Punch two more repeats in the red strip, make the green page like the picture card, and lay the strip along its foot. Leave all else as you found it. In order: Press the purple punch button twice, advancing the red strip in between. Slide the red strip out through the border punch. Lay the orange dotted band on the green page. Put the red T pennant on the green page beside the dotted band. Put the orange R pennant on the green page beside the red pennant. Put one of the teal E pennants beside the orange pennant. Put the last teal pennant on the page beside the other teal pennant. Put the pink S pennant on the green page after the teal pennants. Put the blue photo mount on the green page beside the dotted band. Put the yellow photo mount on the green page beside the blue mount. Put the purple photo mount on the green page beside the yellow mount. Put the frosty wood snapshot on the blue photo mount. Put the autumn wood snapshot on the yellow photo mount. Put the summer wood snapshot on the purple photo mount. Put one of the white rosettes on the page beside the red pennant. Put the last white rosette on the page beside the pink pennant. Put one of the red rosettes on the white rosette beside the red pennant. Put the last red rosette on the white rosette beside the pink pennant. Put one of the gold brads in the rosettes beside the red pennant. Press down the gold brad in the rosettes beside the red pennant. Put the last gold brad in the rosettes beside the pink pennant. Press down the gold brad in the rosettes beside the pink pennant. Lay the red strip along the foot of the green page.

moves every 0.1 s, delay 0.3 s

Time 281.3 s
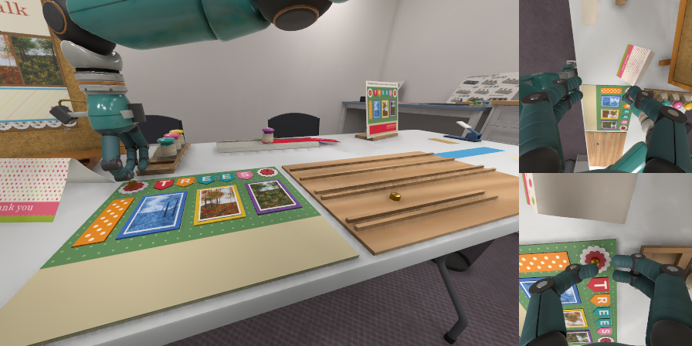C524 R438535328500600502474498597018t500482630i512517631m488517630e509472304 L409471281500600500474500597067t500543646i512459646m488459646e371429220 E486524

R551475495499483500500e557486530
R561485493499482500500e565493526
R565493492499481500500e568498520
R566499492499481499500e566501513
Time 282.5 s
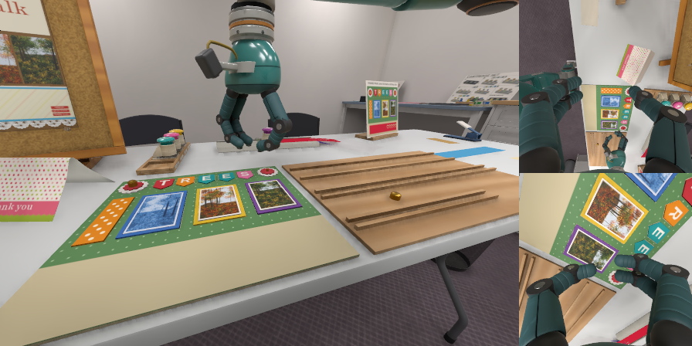C524 R500520321498600502420498560022t500480630i512519631m488519631e576464319 L409471281500600500474500597067t500543646i512459646m488459646e371429219 E486524

R564503493499481500500e556481458
R563507493500481499500
R558516493500482500500
R550525494499483500500
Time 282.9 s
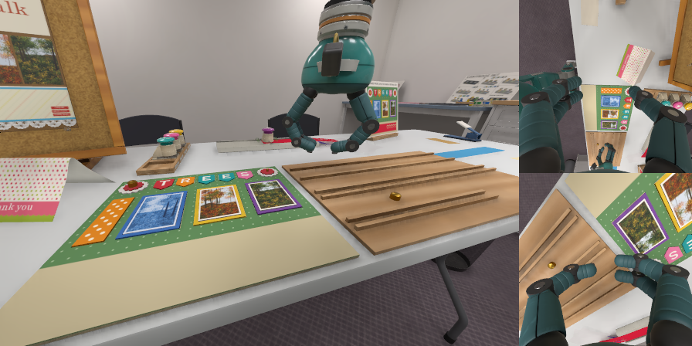C524 R529520318498600501406498534022t500480630i512519631m488519631e604460306 L409471281500600500474500597067t500543646i512459646m488459646e371429219 E486524

R532527497499487500500
R516525499500491499500
R506518499
R501511499500499500500
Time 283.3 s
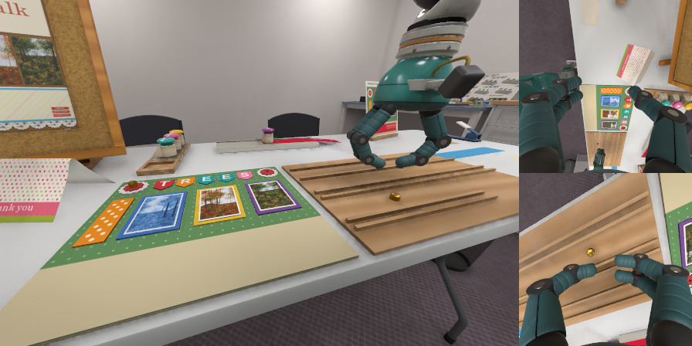C524 R554527315498600500400498508022t500480630i512519631m488519631e623453287 L409471281500600500474500597067t500543646i512459646m488459646e371429220 E486524

R500507500
R500505500
hold
hold
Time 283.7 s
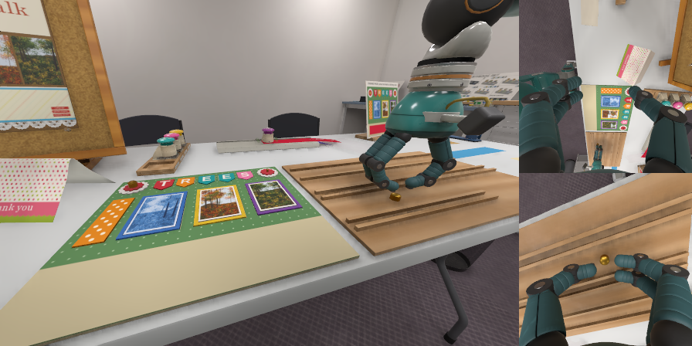C524 R558535315499600500400499500022t500480630i512519631m488519631e624454285 L409471281500600500474500597067t500543646i512459646m488459646e371429219 E486524

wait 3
R501501501
R502503500
R502505500
R501506500
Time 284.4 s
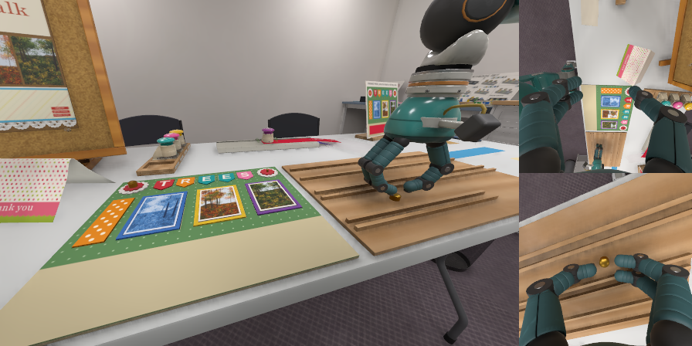C524 R558536315499600500400499500022t500480630i512519631m488519631e624455286 L409471281500600500474500597067t500543646i512459646m488459646e371429219 E486524

R500506500
R500506499
R500506499
R500506500
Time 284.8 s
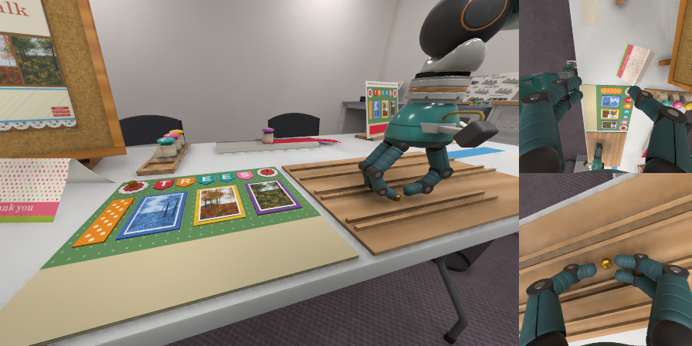C524 R559538315499600500400499500022t500480630i512519631m488519631e624455286 L409471281500600500474500597067t500543646i512459646m488459646e371429219 E486524

R500506500
R500500500
R500499500
hold
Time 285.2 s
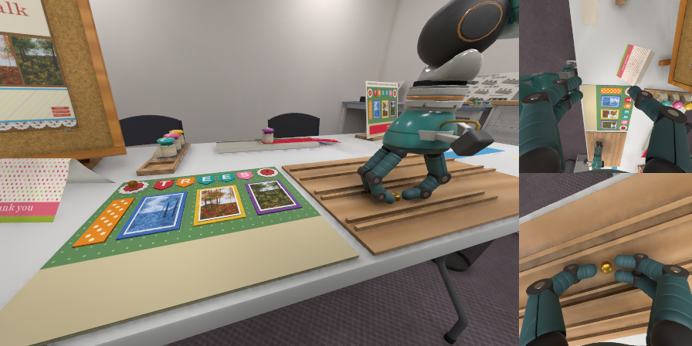C524 R559540315499600500400499500022t500480629i512519631m488519630e624456286 L409471281500600500474500597067t500543646i512459646m488459646e371429220 E486524

hold
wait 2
R500497500t500505500i500496500m500496500
R500494500t500506500i500495500m500495500
Ri500495500
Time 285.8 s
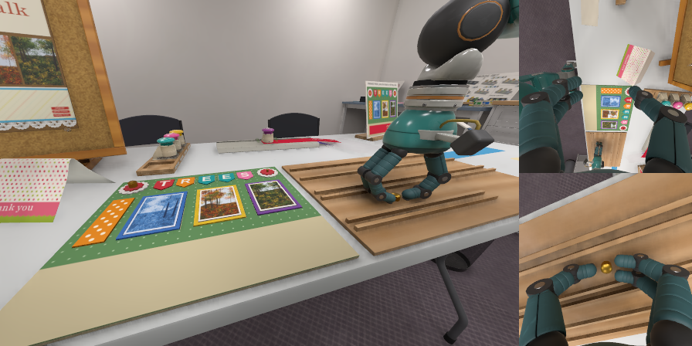C524 R559540315499600500400499500022t500480630i512519631m488519630e624456286 L409471281500600500474500597067t500543646i512459646m488459646e371429220 E486524

Rt500503500i500495500m500495500
Rt500502500i500495500m500495500
Rt500503500i500495500m500495500
Rt500503500i500495500m500495500
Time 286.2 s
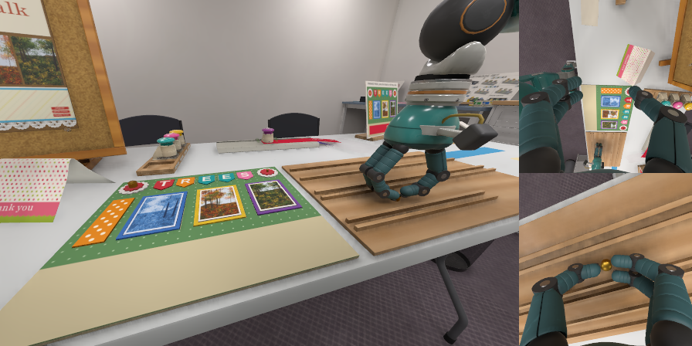C524 R559539315499600500400499500012t500485630i512515631m488515630e624456286 L409471281500600500474500597067t500543646i512459646m488459646e371429220 E486524

Rt500504500i500495500m500495500
Rt500499500i500495500m500495500
Rt500500499i500499499m500499499
Rt500502498i500498498m500499498
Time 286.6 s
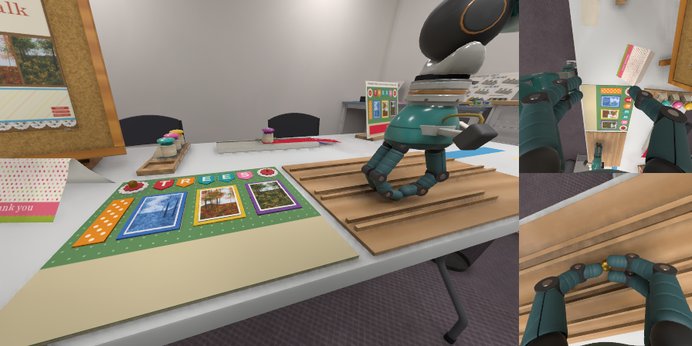C524 R559539315499600500400499500005t500488630i512509631m488510631e624456286 L409471281500600500474500597067t500543646i512459646m488459646e371429219 E486524

hold
Rt500503499m500498499
hold
hold
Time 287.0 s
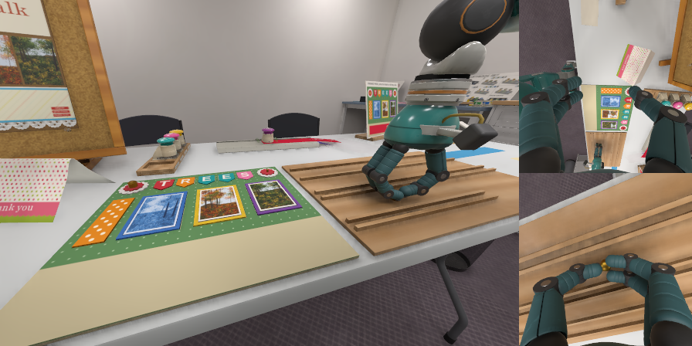C524 R559539315499600500400499500004t500487630i512508631m488509631e624456286 L409471281500600500474500597067t500543646i512459646m488459646e371429219 E486524

R500495500
R499488500
R496478502500498500500
R490470505500497500500
